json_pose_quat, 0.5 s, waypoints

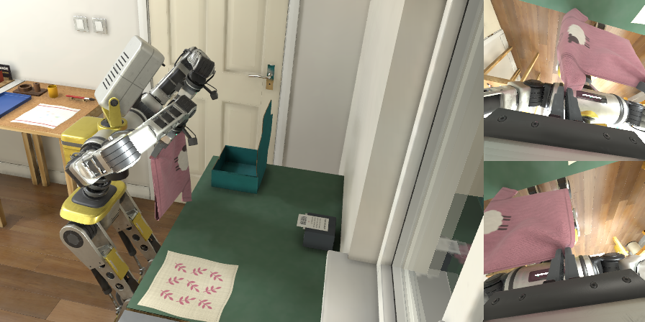R 234 -80 361, -50 0 -87, 0 -100 -1, 5. L 235 119 427, -50 0 -87, 0 -100 0, 4. Base. Camera 783 -1314 1124, -17 84 -51, 97 23 5
{"right": {"position": [0.234, -0.080, 0.361], "rotation": [0.003, -0.966, -0.002, 0.259], "gripper": 0.005}, "left": {"position": [0.235, 0.119, 0.427], "rotation": [0.001, -0.966, -0.002, 0.258], "gripper": 0.004}, "base": [0.000, 0.000, 0.000]}

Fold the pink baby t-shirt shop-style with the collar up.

{"right": {"position": [0.234, -0.080, 0.362], "gripper": 0.007}, "left": {"gripper": 0.007}}
